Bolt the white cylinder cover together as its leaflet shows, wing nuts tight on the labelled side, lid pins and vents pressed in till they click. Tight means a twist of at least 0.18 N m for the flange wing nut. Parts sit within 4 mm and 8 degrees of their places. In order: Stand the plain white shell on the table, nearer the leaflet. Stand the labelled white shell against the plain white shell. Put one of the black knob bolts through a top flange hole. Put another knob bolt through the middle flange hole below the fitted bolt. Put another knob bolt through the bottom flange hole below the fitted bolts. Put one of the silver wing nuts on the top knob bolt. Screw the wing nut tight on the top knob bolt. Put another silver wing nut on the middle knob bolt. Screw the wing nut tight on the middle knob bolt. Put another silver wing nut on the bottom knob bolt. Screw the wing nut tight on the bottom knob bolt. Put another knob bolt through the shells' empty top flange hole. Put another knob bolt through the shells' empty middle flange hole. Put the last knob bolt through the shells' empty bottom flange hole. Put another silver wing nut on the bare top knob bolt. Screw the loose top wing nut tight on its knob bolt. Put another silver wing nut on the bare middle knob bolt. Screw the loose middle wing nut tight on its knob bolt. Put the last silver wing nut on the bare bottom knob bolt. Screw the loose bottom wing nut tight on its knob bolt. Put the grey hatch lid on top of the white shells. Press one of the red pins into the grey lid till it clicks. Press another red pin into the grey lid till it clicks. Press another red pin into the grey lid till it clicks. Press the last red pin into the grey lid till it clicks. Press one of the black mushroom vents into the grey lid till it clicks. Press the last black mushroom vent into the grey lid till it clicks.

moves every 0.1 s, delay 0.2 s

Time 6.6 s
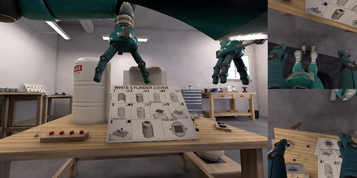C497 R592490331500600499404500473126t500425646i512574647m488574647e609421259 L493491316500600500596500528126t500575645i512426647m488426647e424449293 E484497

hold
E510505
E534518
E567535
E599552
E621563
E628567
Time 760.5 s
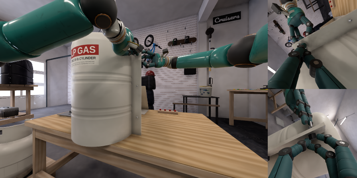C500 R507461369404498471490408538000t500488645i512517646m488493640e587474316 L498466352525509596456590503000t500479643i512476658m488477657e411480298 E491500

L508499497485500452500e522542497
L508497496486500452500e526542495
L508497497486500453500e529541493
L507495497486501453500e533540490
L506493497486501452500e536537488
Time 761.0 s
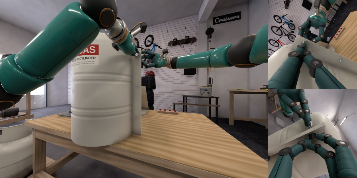C500 R507461369404498471490408538000t500488645i512517646m488493640e587474316 L503465351534508594545586476000t500479643i512476658m488477657e422503297 E491500

L504492498485500452500e539534486
L502492498485500453500e542531483
L500492499486500453500e544528480
L499492500487500456500e542522480
L501495503492500473500e527511487
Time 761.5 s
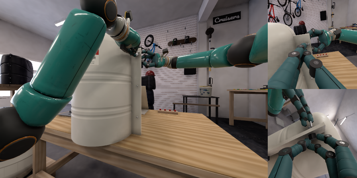C500 R507461369404498470490408538000t500488645i512517646m488493640e587474316 L506461349539501592592509461000t500479643i512476658m488477657e442523290 E491500

L503499507498500494500e506501498
Rt500524487i500470485 L504504508506499519500e481490511
L504507507513499539500e463481519
L501508505515500546500e457475520
L499508502515500547500e458470518
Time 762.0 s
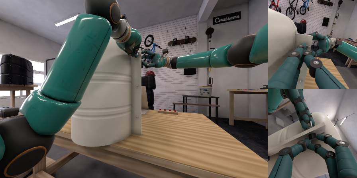C500 R507461369404498471490408538000t500488645i512517646m488493640e587474316 L507460352538500592592497462000t500479643i512476658m488477657e450526287 E491500

L497507502515500548500e460467515
L496506502515500549500e463463513
L494505502515499548500e467460511
L493505503514499548500e470459509
L493503503514500548500e474458506
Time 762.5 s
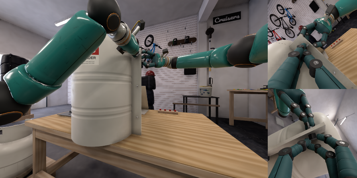C500 R507461369404498471490408538000t500488645i512517646m488493640e587474316 L505465354535506594555580474000t500479643i512476658m488477657e428510296 E491500

L492502504514500548500e477458503
L492500504514500547500e481458501
L492499504514499548500e483458500
L493498503514499548500e488459499
L493496503515499549500e489458497
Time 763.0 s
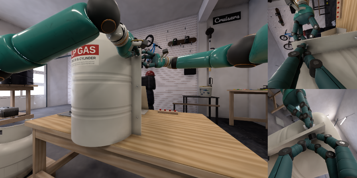C500 R507461369404498471490408538000t500488645i512518646m488493640e587474316 L500465356527508596469595501000t500478643i512475658m488477657e414487298 E491500

L495495503514499548500
L496494502514499547500
L498493501514499547500
L499492501515500548500e501464493
L501492500515500548500e503463492
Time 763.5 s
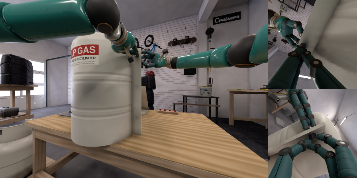C500 R507461369404498471490408538000t500488645i512518646m488493640e587474316 L496462357521502598407530520000t500478643i512475658m488477657e409466297 E491500

L502493499514499545500e503466492
L502496499508499528500e502480495
hold
hold
Lm500510499
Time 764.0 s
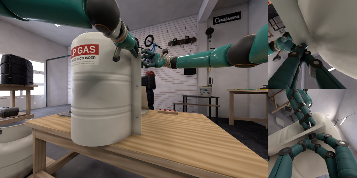C500 R507461369404498470490408538000t500488645i512518646m488493640e587474316 L496457356522495598411458518000t500478643i512475658m488477657e410449293 E491500

Lm500512498
Lm500510499
Lm500509499
Lm500508499
Lm500509499
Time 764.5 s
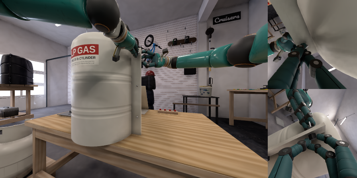C500 R507461369404498470490408538000t500488645i512518646m488493640e587474316 L496457356522495598411458518000t500478643i512475658m488478658e410449293 E491500

hold
hold
Lm500510498
Lm500511498
Lm500509499
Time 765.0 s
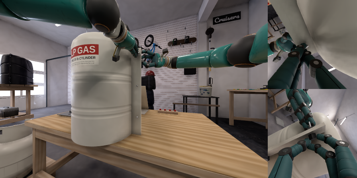C500 R507461369404498471490408538000t500488645i512518646m488493640e587474316 L496457356521495598411458518000t500479643i512475658m488477658e410449293 E491500

Lm500510499
hold
hold
hold
hold
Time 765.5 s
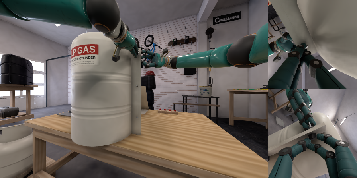C500 R507461369404498471490408538000t500488645i512518646m488493640e587474316 L496457356521495598411458518000t500478643i512476658m488478658e410449293 E491500

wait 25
L499505497493500480500m500510498
L497509495486501460500
L497510493484501452500m500509499e495533507
L498508493485500451500e498533506
L502507494485500452500m500509499e499534506
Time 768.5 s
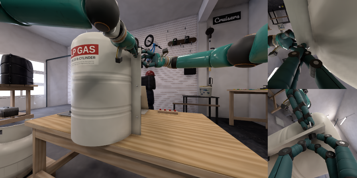C500 R507461369404498471490408538000t500488645i512518646m488493640e587474316 L495460355521499598403487521000t500478643i512476658m488478657e408455294 E491500

L504508497485500452500m500507499e503537506
Rt500525486i500470486m500492495 L505506499485500452500e506538505
L506506499485500453500m500508499e508540504
L508504498485501453500e511541503
L509503497486501453500m500509499e514541501
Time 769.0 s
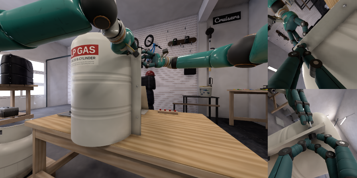C500 R507461369404498471490408538000t500488645i512518646m488493640e587474316 L497464353524507597433574511000t500478643i512476658m488477658e409474297 E491500

L509501497486500452500e518541500
L509499497485500452500m500508499e521542498
L508498497485500453500m500509499e524542496
L507496497486500453500e527541494
L507495497486500452500e531541491
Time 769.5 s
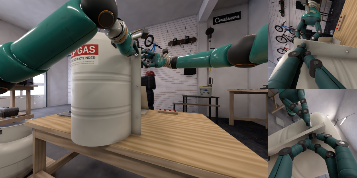C500 R507461369404498471490408538000t500488645i512518646m488493640e587474316 L502466351532509594518597484000t500478643i512476658m488477658e418497298 E491500

L506494497485501453500e535538488
L504492498486501453500e537535486
L502492498486500453500e540532484
L501492499485500453500e543528482
L500492500486500456500e542523481
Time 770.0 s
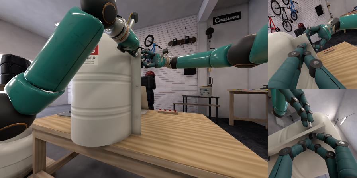C500 R507461369404498471490408538000t500488645i512518646m488493640e587474316 L505462350538504592585538463000t500478643i512476658m488477658e436518293 E491500

L501496504492500474500
L502500507499499495500
L504503508507499519500
L505506507513500538500e464479518
L501508505515500546500e456472520
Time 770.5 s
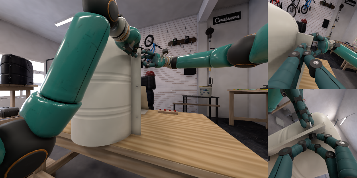C500 R507461369404498471490408538000t500488645i512518646m488493640e587474316 L506460351538498592590478462000t500478643i512476658m488477658e452527286 E491500

L498508502515499548500e458468518
L497508502515499548500e462465515
L496507502514500548500e464463512
L494505503514500547500e468462509
L493504503514500548500e471458508
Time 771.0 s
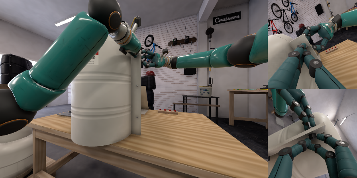C500 R507461369404498471490408538000t500488645i512518646m488493640e588474316 L506464354536505593573561469000t500478643i512476658m488477658e431512295 E491500

L493503503514500548500e474458506
Rt500524487i500469485 L493501504514500547500e478459503
L493499504515500547500e483458501
L493498503515500548500e485458499
L493497503514500547500e490461498
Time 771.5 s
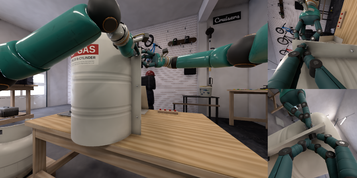C500 R507461369404498471490408538000t500488645i512518646m488493640e587474316 L501466355529509595494600493000t500478643i512476658m488477658e416490299 E491500

L494495503514499548500e491459497
L495494502515499548500e496460496
L497492501515500547500e498464495
L499492500515500547500e498465495
L500492500515499548500e500463493
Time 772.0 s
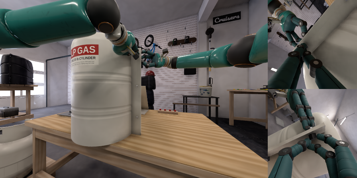C500 R507461369404498471490408538000t500488645i512518646m488493640e587474316 L497463357522504597418555516000t500478643i512476658m488477658e409468297 E491500

Re500498501 L502492499514499548500
L503493498513500544500m500509499
L502496499508500527500m500511498
L501499499503500510500m500513498
Lm500515497
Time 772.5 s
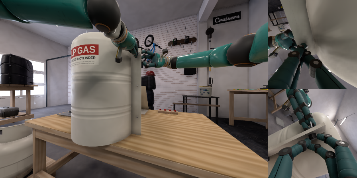C500 R507461369405498470490408538000t500488645i512518646m488493640e587474316 L496458357521496598408466519000t500478643i512476658m488478658e410449293 E491500

hold
L500502499498500496500m500516497
L498505497493500479500m500519496
L495508494487500461500m500520496
L495510492484500453500m500512498e495531506
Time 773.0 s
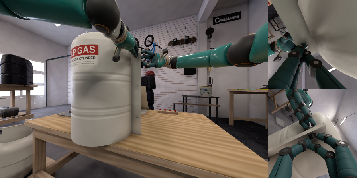C500 R507461369405498470490408538000t500488645i512518646m488493640e587474316 L496458356522496597411459519000t500478643i512476658m488479657e410448293 E491500

L497508493485500452500m500508499e497530505
L501507495485500452500m500508499e500534506
L503508498485500452500m500508499e502537506
L505507499485500452500m500508499
L507505499485500453500m500508499
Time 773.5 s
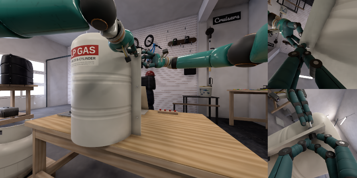C500 R507461369404498471490408538000t500488645i512518646m488493640e588474316 L495463353522504597412544518000t500478643i512476658m488478657e408465296 E491500

L508504498485501453500e511540503
Ri500468484 L508503497485501452500e513540501
L509501497486500453500e517541500
L509499497485500453500e521542499
L508498497485501453500e523542496
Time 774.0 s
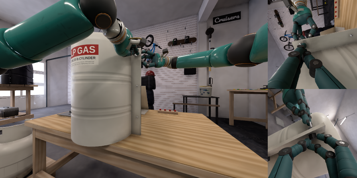C500 R507461369404498471490408538000t500488645i512518646m488493640e588474316 L499466352529509595482598496000t500478643i512476658m488477658e413487298 E491500

L508497497486500452500e527542494
L507494497486500452500e531540492
L506493497486501453500e534538489
L504493498485501453500e537536486
L502492498485500453500e540532484
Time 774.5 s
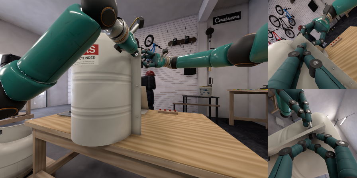C500 R507461369404498471490408538000t500488645i512518646m488493640e588473316 L504464350536506593566569470000t500478643i512476658m488477658e427510296 E491500

L501492499486500453500e542529482
L500493500487500456500e542525481
L500496504492500474500e526512489
L502499507498500494500e506500499
L504503508507499519500e483489510
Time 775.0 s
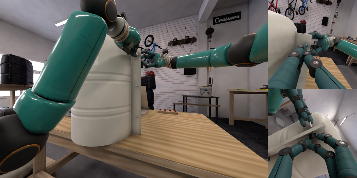C500 R507461369404498471490408538000t500488645i512518646m488493640e588474316 L506460349539498592591483462000t500478643i512476658m488477658e449527287 E491500

L505506507513499539500e465478517
L502508505514499546500e458472519
L499508502515500548500e459468517
L496508502515500548500e461466514
L495507502515500548500e465464511
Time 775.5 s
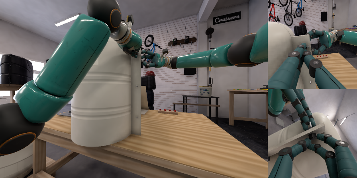C500 R507461369404498471490408538000t500488645i512518646m488493640e588474316 L507462353538502593590525463000t500478643i512476658m488477658e439519292 E491500

L494506502514500548500e468460509
L494505503514499547500e472459507
L493503504515499547500e476458505
L492502504515500548500e479457503
L491500504514500548500e483457501
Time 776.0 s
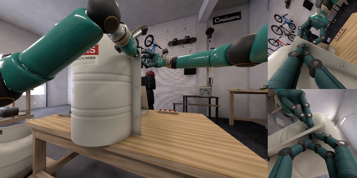C500 R507461369404498471490408538000t500488645i512518646m488492640e588474316 L503466354532508594531593482000t500478643i512475658m488477658e420499298 E491500

L492498503514499548500e485458499
L493496503515499548500e490460498
L494495503514500547500e493462497
L495494502514500547500e494460495
L496493501515499548500
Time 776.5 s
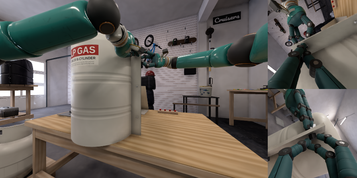C500 R507461369404498471490408538000t500488645i512518646m488492640e588474316 L498465356524506597443582509000t500478643i512475658m488478657e411476298 E491500

L498492500515499548500
L500492500515499548500e501464493
L501492499514500548500m500508499
L503493498513499545500m500510499
Rt500523488i500468483 L502496498508499527500m500512498
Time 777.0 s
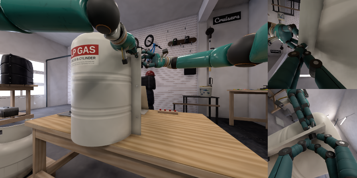C500 R507461369404498471490408538000t500488645i512518646m488492640e588474316 L496460357521499598402501521000t500478643i512475658m488478657e409456295 E491500

L501500499503500509500m500514497
Lm500517497
L500502500499500500500m500516497
Lm500518496
L500501500m500519496
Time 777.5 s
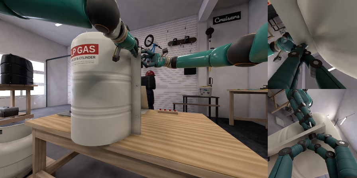C500 R507461369404498470490408538000t500488645i512518646m488492640e587473316 L496457356522495597411458518000t500478643i512475658m488479657e410448293 E491500

Lm500520495
Lm500518496
Lm500510498
Lm500508499
Lm500507499
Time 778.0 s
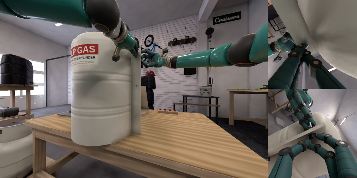C500 R507461369404498470490408538000t500488645i512518646m488492640e587473316 L496457356522495597411457518000t500478643i512476658m488480657e410447293 E491500

Lm500507499
hold
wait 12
L499505497493500479500e497510503
L497508495486500459500
L497509493484501452500
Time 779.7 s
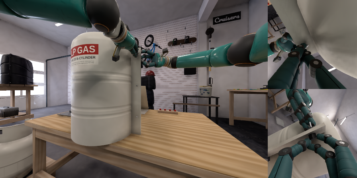C500 R507461369404498471490408538000t500488645i512518646m488492640e588473316 L496457356522495598411457518000t500478643i512475658m488479657e410447293 E491500

L498508493485500452500
L501508495485500452500e498533506
L504507498485500452500e501534506
L505506499485500452500e503536505
L507506498485501452500
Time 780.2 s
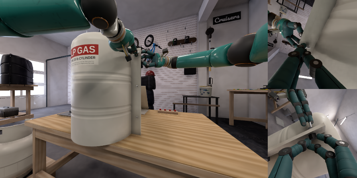C500 R507461369404498471490408538000t500488645i512518646m488492640e588473316 L495463353522504598412544518000t500478643i512476658m488478657e408464296 E491500

L508504497485501452500
L508504497485500453500e513541502
L509501498485500453500e516539501
L509499497486500453500e519540499
L509497497485500453500e523541498
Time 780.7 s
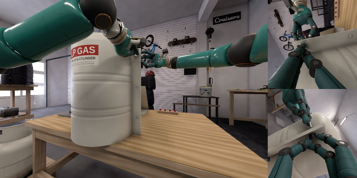C500 R507461369404498471490408538000t500488645i512518646m488492640e588474316 L499466352528510595484599495000t500478643i512476658m488478657e412486298 E491500

L508495497485501453500e527542495
L507495497486500452500e530542492
L505494497486500452500e533539489
L504493498486500453500e536536487
L503492498485500453500e540534485
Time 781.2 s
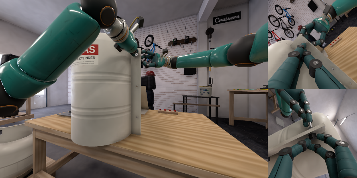C500 R507461369404498471490408538000t500488645i512518646m488492640e588473316 L504464350536507593566568469000t500478643i512476658m488478657e426508296 E491500

L501491499485500452500e542531483
L499492500487500455500e541525482
L501496504492500473500
L503499507499500495500
L504503508507499519500
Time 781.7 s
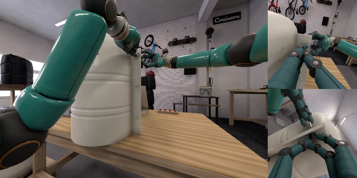C500 R507461369404498471490408538000t500488645i512518646m488492640e587473316 L505459349539498592591482462000t500478643i512476658m488478657e447526288 E491500

L504507507512499539500e465478517
L502508505515500547500e457469519
L499508503515500548500e458466516
L497508502515500548500e462464514
L496507502515500549500e465461512
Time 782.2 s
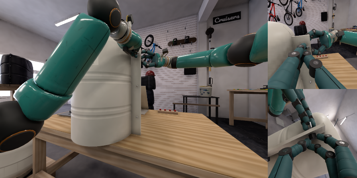C500 R507461369404498471490408538000t500488645i512518646m488492640e588473316 L507462353538502592590524463000t500478643i512476658m488478657e437518293 E491500

L495505502515500548500e469459509
L494504503515500548500e473458506
L493503503514500548500e477458504
L492501504514500548500e480458502
L492499504515500547500e483458500
